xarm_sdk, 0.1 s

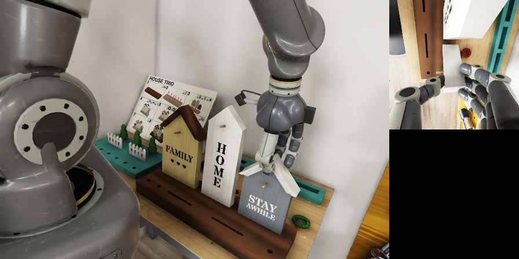R 516 -46 224, 20 5 -98, 95 24 20, 30, tips 0 -27 175, 30 19 177, 0 26 178, -30 20 177. Base. Camera 41 -315 492, 60 71 -38, 78 -62 8
arm.set_servo_cartesian([516.1, -46.2, 223.7, 168.2, 0.1, 104.1])
arm.set_gripper_position(169)
arm.move_thumb(0.0, -27.4, 175.5)
arm.move_index(30.3, 19.1, 177.4)
arm.move_middle(0.0, 26.1, 178.4)
arm.move_ring(-30.3, 20.1, 177.3)
base.move(0.0, 0.0, 0.0)

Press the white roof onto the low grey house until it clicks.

arm.set_servo_cartesian([516.2, -46.1, 220.6, 168.1, 0.1, 104.0])
arm.set_gripper_position(85)
arm.move_thumb(0.0, -4.4, 166.5)
arm.move_index(30.3, 5.6, 172.4)
arm.move_middle(0.0, 7.1, 171.4)
arm.move_ring(-30.3, 12.1, 175.3)
base.move(-0.1, 0.0, 0.0)
